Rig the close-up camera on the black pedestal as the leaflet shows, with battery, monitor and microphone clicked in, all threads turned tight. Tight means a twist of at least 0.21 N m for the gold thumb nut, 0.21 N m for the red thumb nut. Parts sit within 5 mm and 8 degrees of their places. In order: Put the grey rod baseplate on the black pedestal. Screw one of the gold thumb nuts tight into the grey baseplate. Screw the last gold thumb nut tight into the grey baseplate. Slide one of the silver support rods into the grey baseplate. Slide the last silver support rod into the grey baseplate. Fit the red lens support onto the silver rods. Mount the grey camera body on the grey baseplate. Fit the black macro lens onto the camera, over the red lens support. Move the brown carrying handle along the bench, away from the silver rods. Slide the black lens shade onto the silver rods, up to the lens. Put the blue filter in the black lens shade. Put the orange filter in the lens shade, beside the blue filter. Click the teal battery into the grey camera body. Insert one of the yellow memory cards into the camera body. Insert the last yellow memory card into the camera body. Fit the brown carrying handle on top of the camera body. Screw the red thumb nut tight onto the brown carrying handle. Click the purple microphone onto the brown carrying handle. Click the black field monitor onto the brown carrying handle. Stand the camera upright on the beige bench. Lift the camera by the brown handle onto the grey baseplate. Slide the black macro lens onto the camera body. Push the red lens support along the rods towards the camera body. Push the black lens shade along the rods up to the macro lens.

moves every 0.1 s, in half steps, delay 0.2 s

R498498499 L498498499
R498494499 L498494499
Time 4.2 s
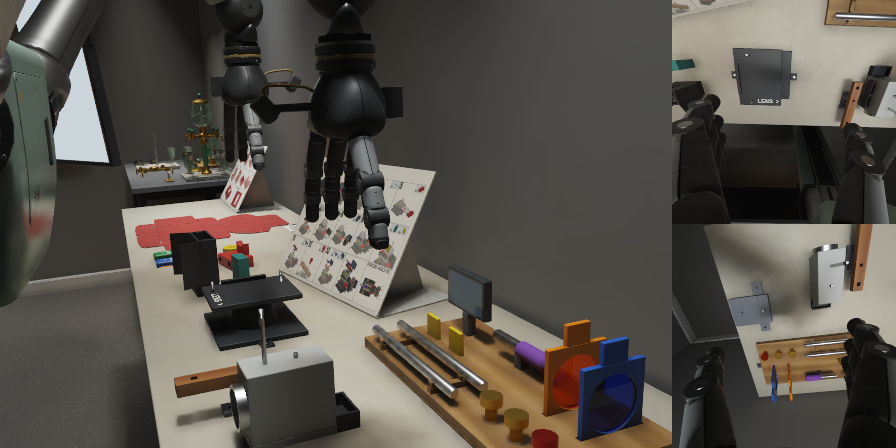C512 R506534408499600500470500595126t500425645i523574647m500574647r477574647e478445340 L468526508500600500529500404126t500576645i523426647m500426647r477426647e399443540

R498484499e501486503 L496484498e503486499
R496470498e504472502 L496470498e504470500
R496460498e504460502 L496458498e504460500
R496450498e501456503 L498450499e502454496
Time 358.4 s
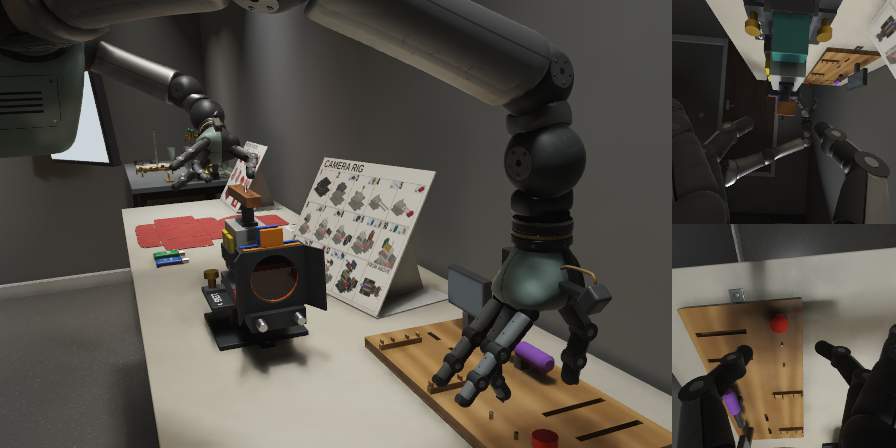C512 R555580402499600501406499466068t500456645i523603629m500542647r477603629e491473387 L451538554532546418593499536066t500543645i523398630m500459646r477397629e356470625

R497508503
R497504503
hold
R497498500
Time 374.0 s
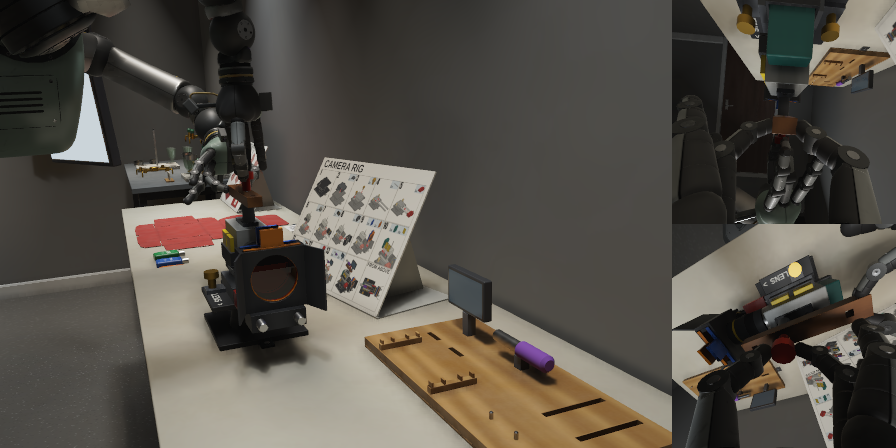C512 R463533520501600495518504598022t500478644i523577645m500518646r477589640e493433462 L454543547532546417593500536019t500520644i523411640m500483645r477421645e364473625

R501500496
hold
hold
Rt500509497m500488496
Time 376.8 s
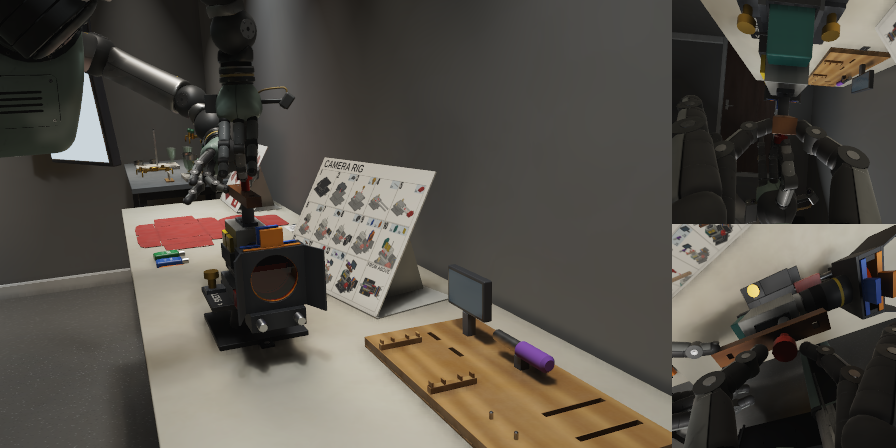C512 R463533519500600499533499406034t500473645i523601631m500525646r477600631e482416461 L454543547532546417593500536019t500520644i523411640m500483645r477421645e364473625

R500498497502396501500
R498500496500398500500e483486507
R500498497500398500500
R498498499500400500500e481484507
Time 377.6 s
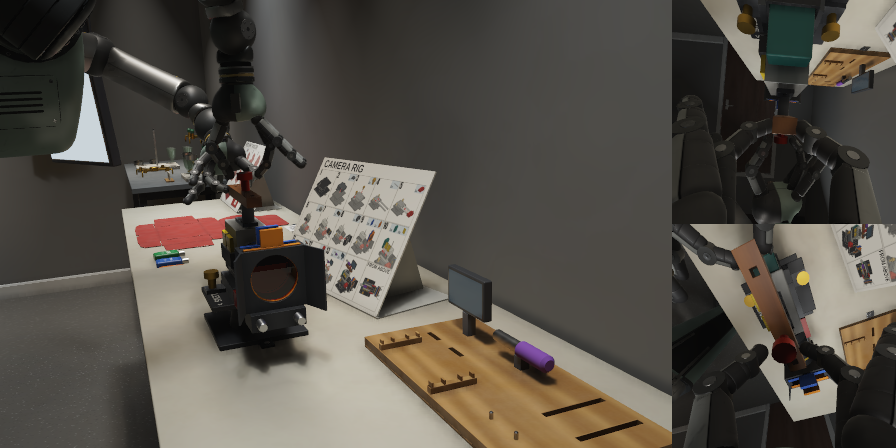C512 R462533519500600499597501524034t500473645i523601631m500525646r477600631e473409463 L454543547532546417593500536019t500520644i523411640m500483645r477421645e364473625

R500500497500480500500
hold
hold
Rt500501500i500502498m500499500r500502498
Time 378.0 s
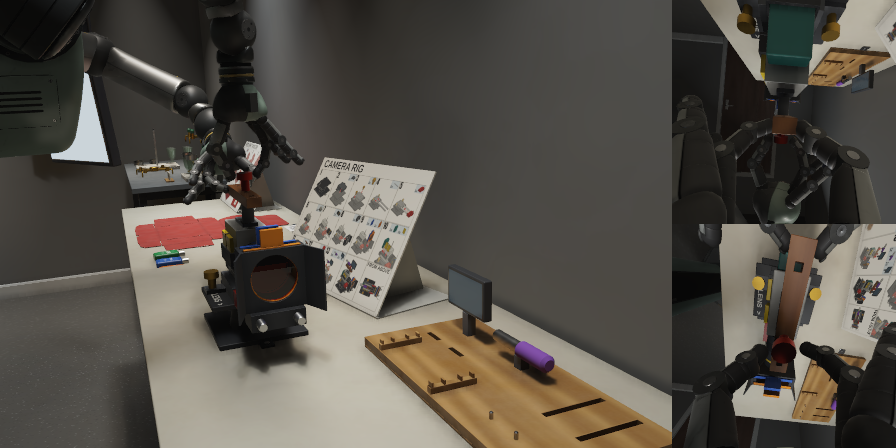C512 R462533519499600499582501557034t500473645i523601631m500525646r477600631e472407464 L454543547532546417593500536019t500520644i523411640m500483645r477421645e364473624

Rt500505500m500495500
R501498496500502500500
Rt500505500m500495500
R498498496500502500500t500502500m500499500
R498498496500510500500t500503499i500502498m500495498r500502498
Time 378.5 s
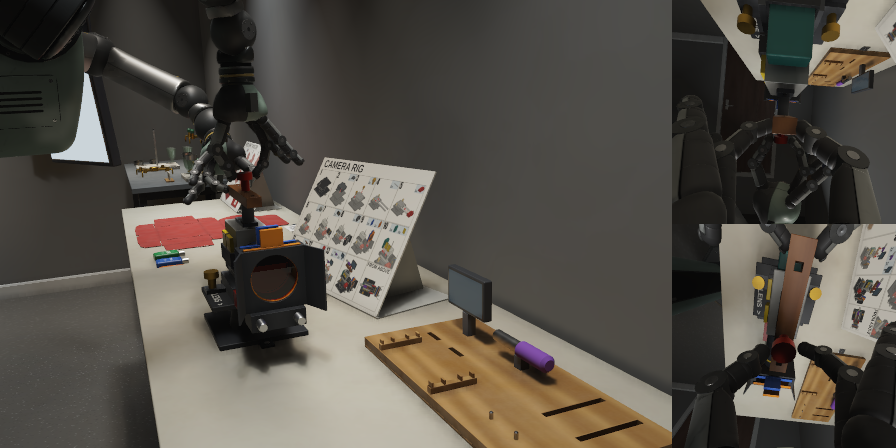C512 R463533519499600499582501557027t500477645i523600631m500521646r477600632e472407464 L454543547532546417593500536019t500520644i523411640m500483645r477421645e364473625

R500500497501548498500t500507498i500499501m500488496r500499500
R500500497501588498500t500511496i500495504m500483493r500496503
R500498497500608500500i500493505m500484494r500494504
R498498499500610500500t500512496i500493505m500483494r500495503e520516496
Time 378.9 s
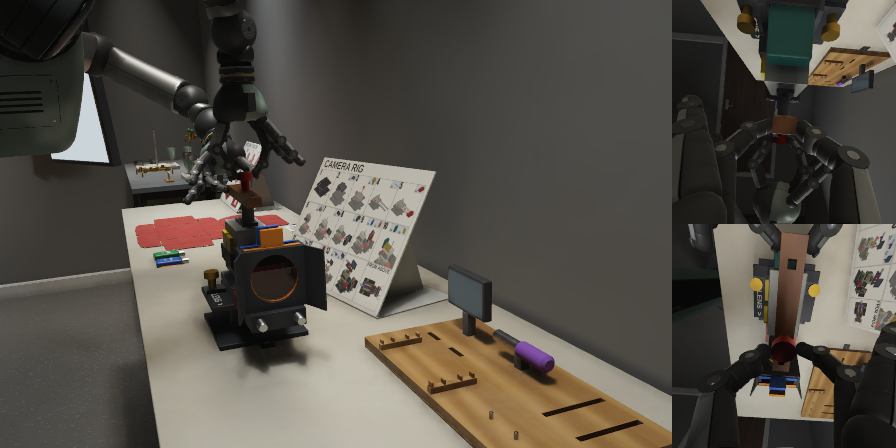C512 R463533519500600499594500534024t500478645i523599632m500519646r477597634e474409463 L454543547532546417593500536019t500520644i523411640m500483645r477421645e364473625

R497498497500612500500i500493505r500498502
R497498497500612500500i500493504
R500498497500610500500i500493504r500501499e520516496
R500498497501610498500i500494503
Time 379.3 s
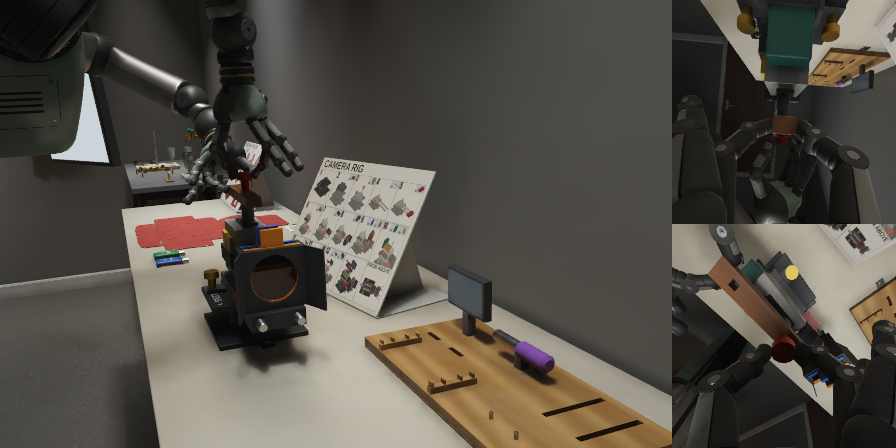C512 R463533519499600499583500445023t500479644i523590639m500519646r477589640e479413462 L454543547532546417593500536019t500520644i523411640m500483645r477421645e364473625

R497498497501612498500i500493504r500498501
R497498497500612500500i500493503r500496502e517518496
R500500497500610500500
R498498499500612500500i500496501r500495502
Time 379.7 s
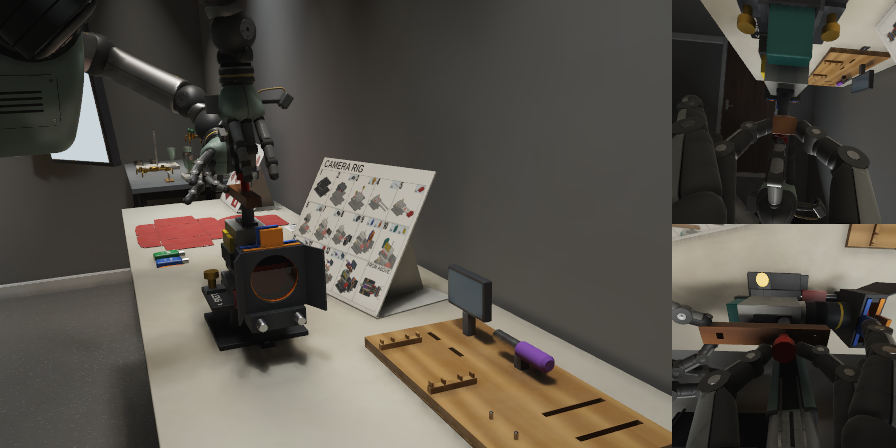C512 R463533519500600499525500403023t500479644i523583643m500519646r477588640e482417461 L454543547532546417593500536019t500520644i523411640m500483645r477421645e364473625

R498498499500612500500r500495502e515518498
R500500497500610500500r500495502
R500498497501610498500r500495502
R498498499501610498500e514516499
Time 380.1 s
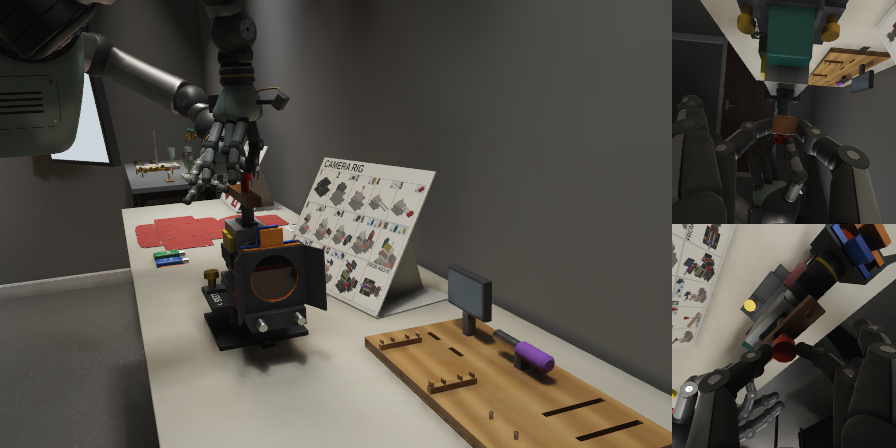C512 R463533519499600499444499417023t500479644i523577645m500519646r477582643e486421460 L454543547532546417593500536019t500520644i523411640m500483645r477421645e364473625

R498500499500612500500
R500500497500612500500e511516499
R500498497500610500500
R498498499500612500500
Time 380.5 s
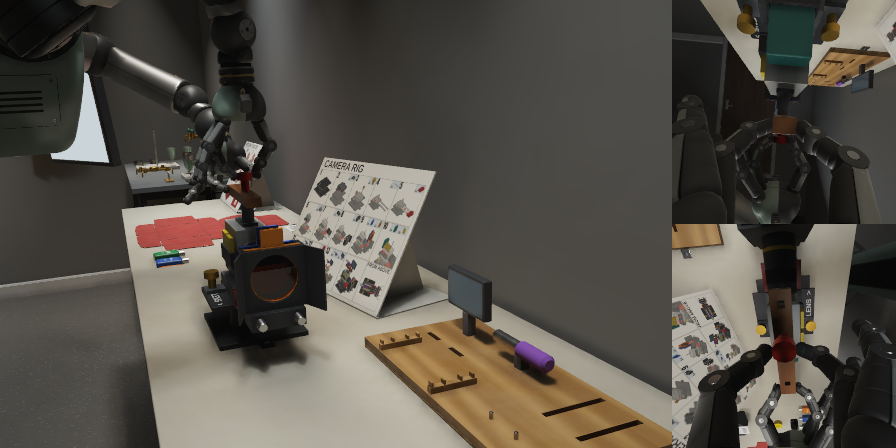C512 R463533519499600499401499485023t500479644i523577645m500519646r477578645e489424459 L454543547532546417593500536019t500520644i523411640m500483645r477421645e364473625

R500500497500608500500e511518499
R500500497501610498500
R500498497501612498500
R500498497500610500500e510516501
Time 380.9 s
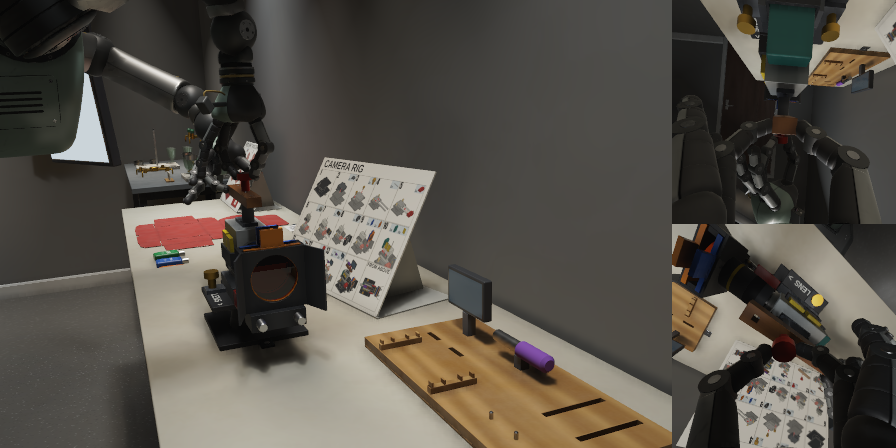C512 R463533519499600499423500564023t500479644i523577645m500519646r477578645e492429459 L454543547532546417593500536019t500520644i523411640m500483645r477421645e364473625

R500500497500612500500
R500500497500608500500
R498500496500610500500e507516501
R500500497500602500500
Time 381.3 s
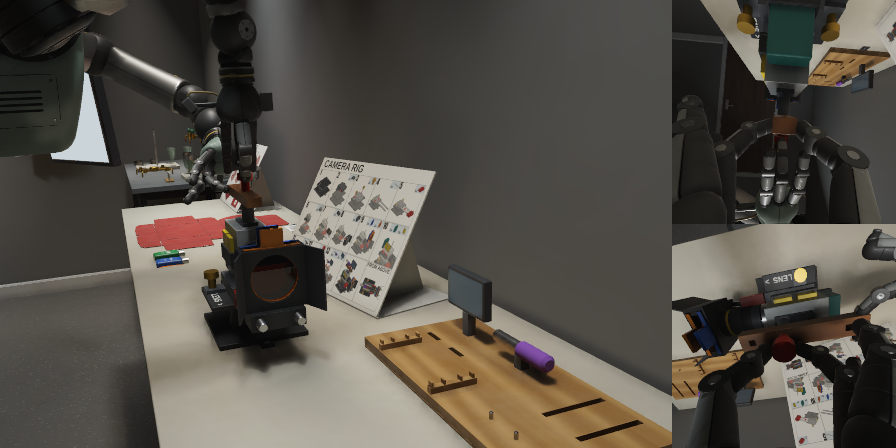C512 R463533519500600500496500600023t500479645i523577645m500519646r477578645e494433459 L454543547532546417593500536019t500520644i523411640m500483645r477421645e364473625

R500500497500564500500
hold
hold
R498498496500500500500
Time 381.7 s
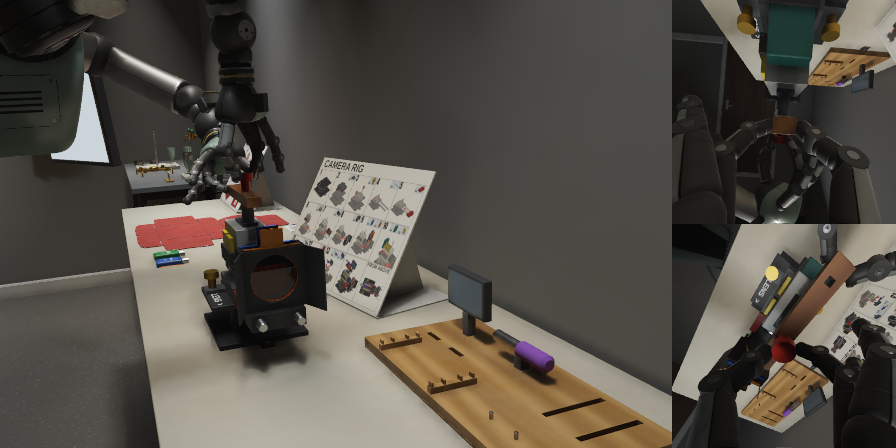C512 R463533519499600500553501585023t500479645i523577645m500519646r477578645e495435458 L454543547532546417593500536019t500520644i523411640m500483645r477421645e364473625

hold
R500500497
Rt500508497m500487495
Rt500503499m500496499
R500498497500492500500t500499500m500501500
R500498497500456500500
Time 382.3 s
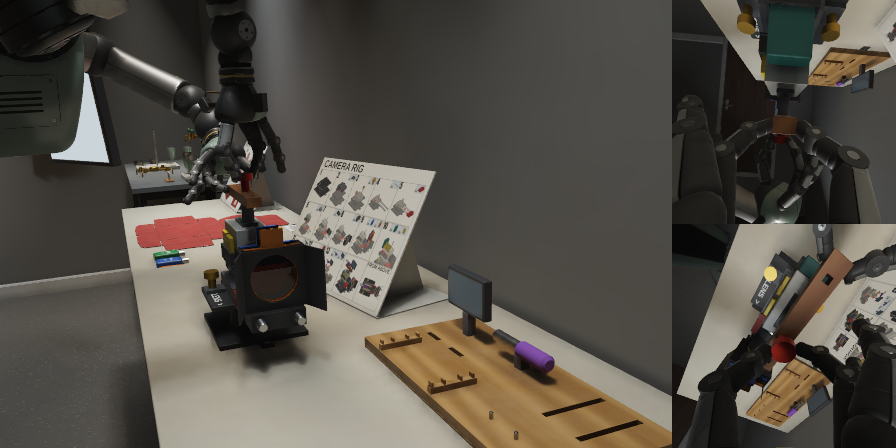C512 R463533519499600500553501585023t500478645i523577645m500519646r477578645e495435459 L454543547532546417593500536019t500520644i523411640m500483645r477421645e364473624

R498500496500418500500t500499500m500501500e493486502
R498500496500400500500m500501500
R498498496500396500500t500497500i500503499m500503500r500503499
R500498497500396500500m500503500e490484502
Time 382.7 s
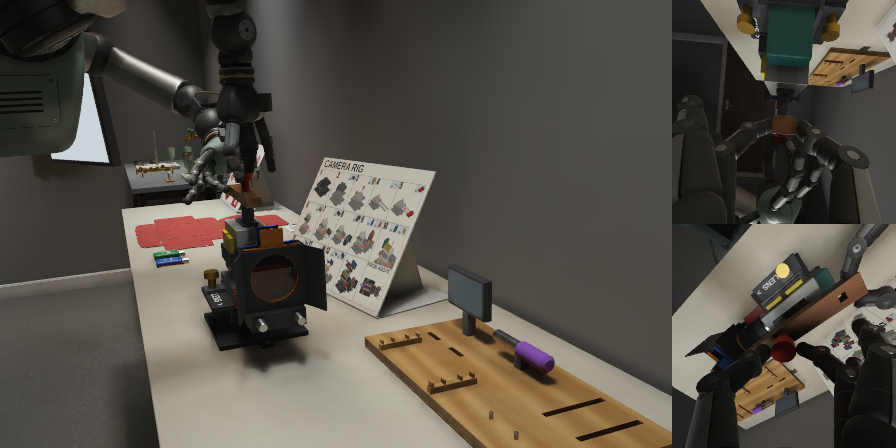C512 R463533519499600499504501600027t500477645i523577645m500521646r477578645e494432459 L454543547532546417593500536019t500520644i523411640m500483645r477421645e364473625

R500498497500398500500i500506498r500505497
R500498497500398500500i500512493m500502500r500513493e490484502
R498500496500398500500t500499500i500514492r500516490
R498498496500396500500i500513491r500515490e490484502
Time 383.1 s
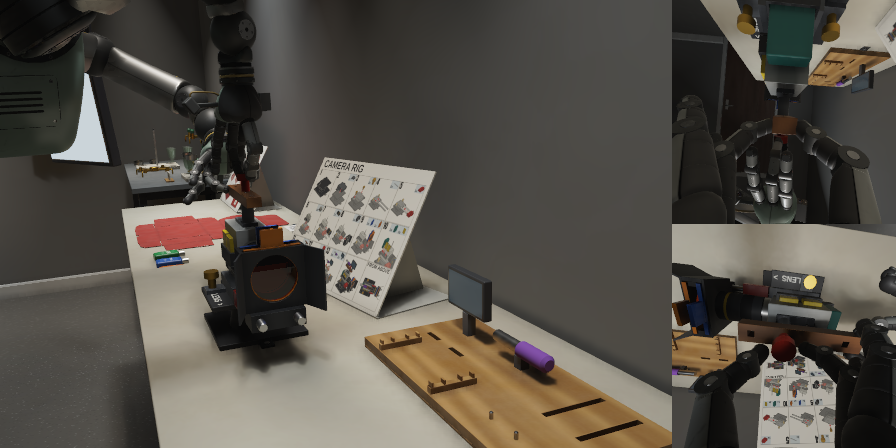C512 R463533519500600499433500574032t500474645i523584642m500524646r477584642e492429459 L454543547532546417593500536019t500520644i523411640m500483645r477421645e364473625

R498498499502398501500i500511493r500511492
R500498497500396500500i500509493r500507494e489484504
R500498497500396500500i500506495
R498498496500396500500r500501499e486482504
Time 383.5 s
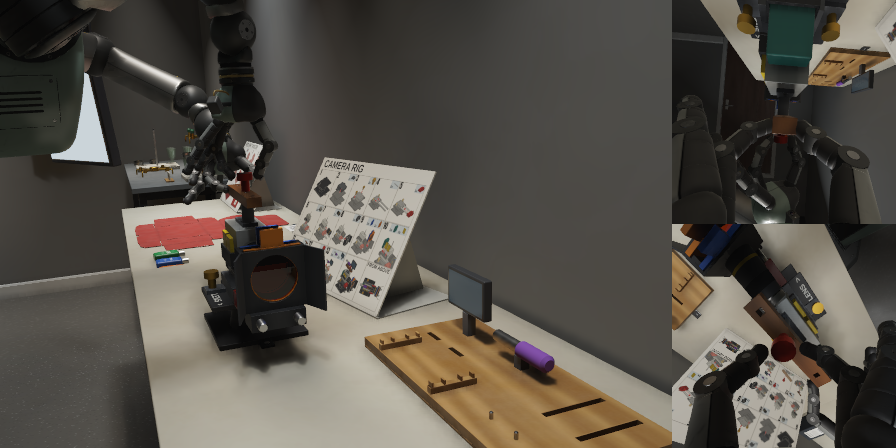C512 R463533519500600499400500505034t500474645i523600632m500525646r477601630e489425459 L454543547532546417593500536019t500520644i523411640m500483645r477421645e364473625

R498498496500396500500i500504496r500504496
R500498497500398500500i500504496r500504496
R500500497500396500500r500504496e488484505
R500500497502396501500
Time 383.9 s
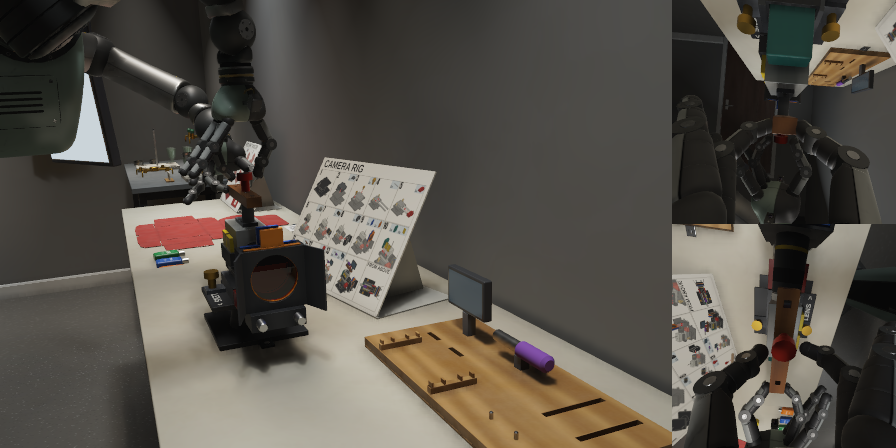C512 R462533519500600499426499432034t500474645i523599632m500525646r477600632e487422460 L454543547532546417593500536019t500520644i523411640m500483645r477421645e364473625

R498498496500398500500
R498498496500398500500e483482507
R500498497500398500500i500504496
R500498497500398500500
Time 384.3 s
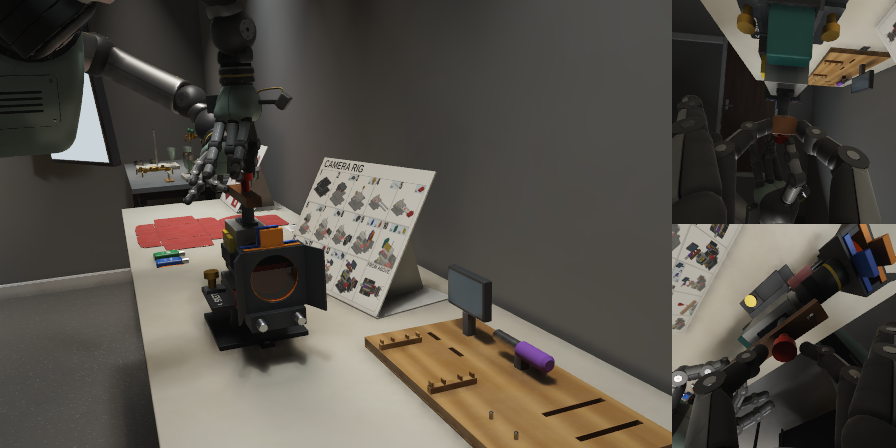C512 R463533519499600499505499400034t500474645i523599633m500525646r477599632e483417461 L454543547532546417593500536019t500520644i523411640m500483645r477421645e364473625

R498498496502396501500e483484504
R498498496502398501500
R500498497500396500500i500504496
R500500497500398500500
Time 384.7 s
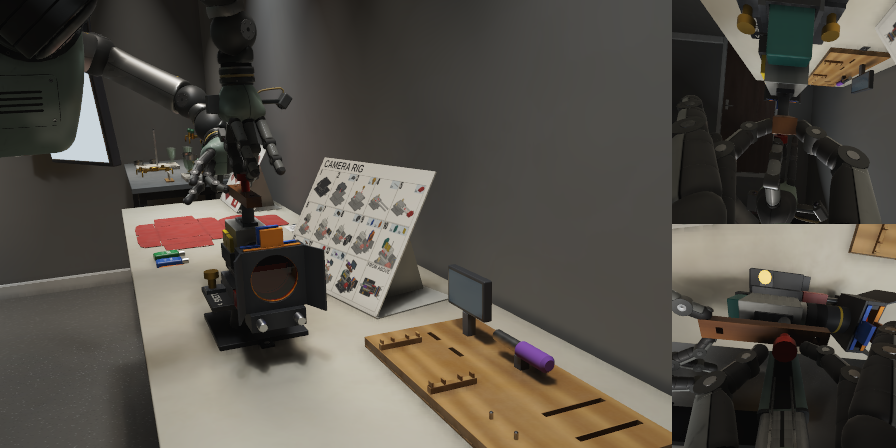C512 R462533519499600499567500426034t500474645i523598633m500525646r477599632e480414461 L454543547532546417593500536019t500520644i523411640m500483645r477421645e364473625

R500498497500398500500e481486507
R498498496500396500500
R498498496500396500500i500504496
R500498497502398501500e481486507
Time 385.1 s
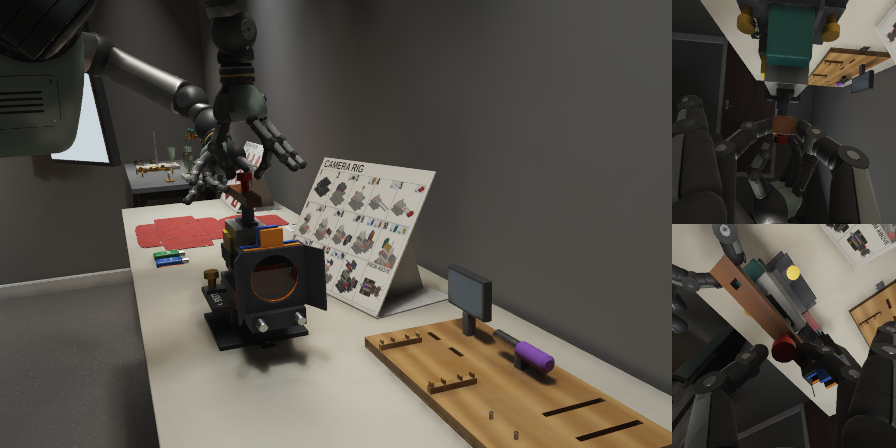C512 R463533519499600499600500495034t500474645i523598633m500525646r477599632e476410463 L454543547532546417593500536019t500520644i523411640m500483645r477421645e364473625

R500498497502402501500
R500498497500438500500i500507494
hold
Ri500504496
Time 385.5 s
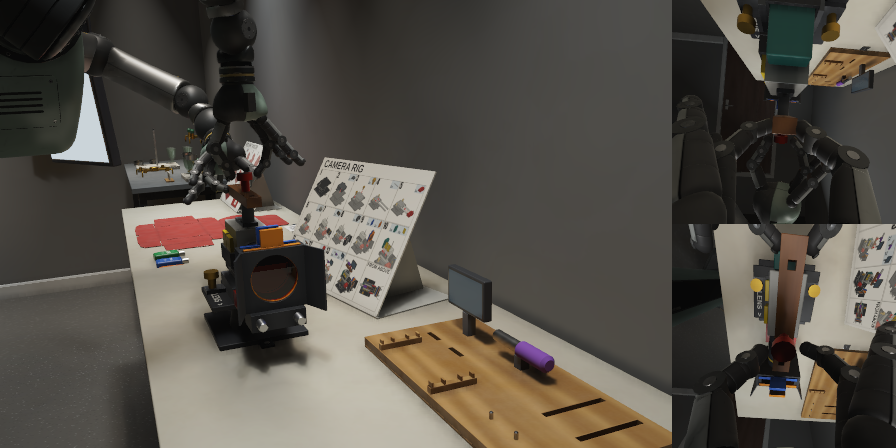C512 R463533519499600499582501557034t500474645i523599633m500525646r477599632e472408464 L454543547532546417593500536019t500520644i523411640m500483645r477421645e364473625

hold
Rt500502500m500499500r500503497
Rt500505500m500495500
hold
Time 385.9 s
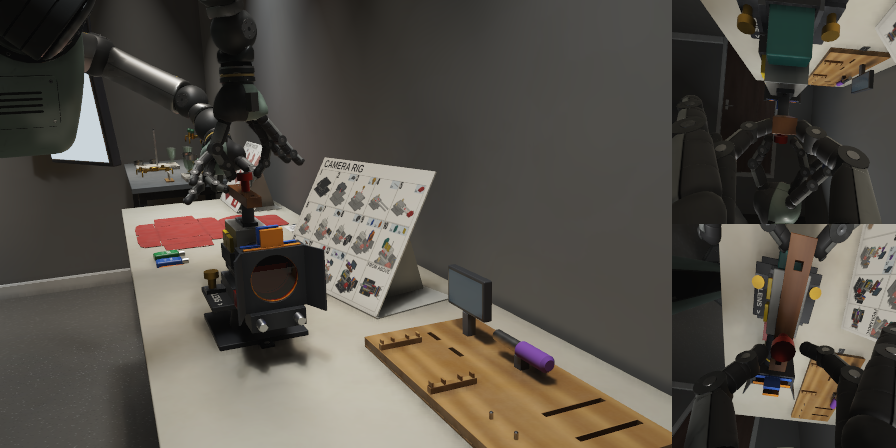C512 R463533519499600499582501557033t500474645i523599633m500524646r477599632e472408464 L454543547532546417593500536019t500520644i523411640m500483645r477421645e364473625

Rt500505500m500495500
Rt500501500m500499500
R498500496501502498500t500505499i500503497m500493498r500503498 Lt500467482m500546470r500501500
R500500497501510498500t500509497i500499500m500487495r500499500
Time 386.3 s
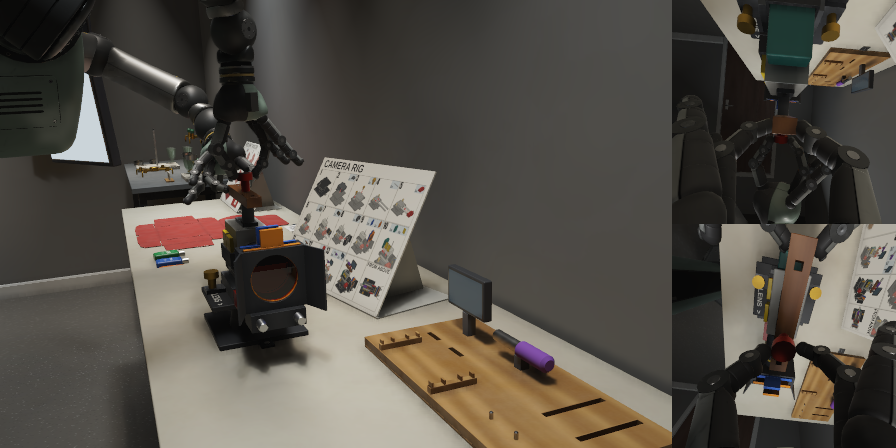C512 R463533519499600499582501557026t500477645i523598633m500521647r477599633e472408464 L454543547532546417593500536019t500520644i523411640m500483645r477421645e364473625

R500498497500548500500t500511496i500497503m500483494r500496503
R500498497502588501500i500495503r500494505
R500498497502606501500t500512496i500496503m500483494r500494505e521516494
R498498496500610500500i500495503r500493505
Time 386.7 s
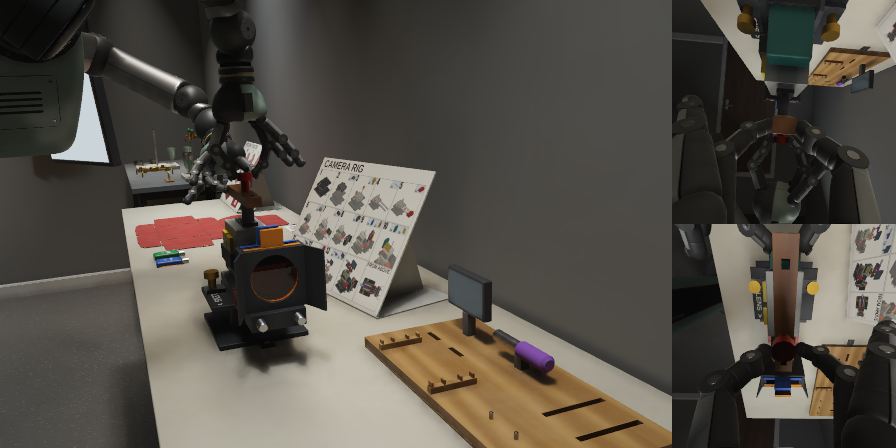C512 R463533519499600499597501525023t500479645i523594637m500519646r477596635e475410463 L454543547532546417593500536019t500519644i523411640m500483646r477423645e364473625

R497498497500610500500i500493504
R498498499500612500500i500495503r500496503
R500498497500610500500i500495503r500495503e517516499
R497498497500610500500i500494503
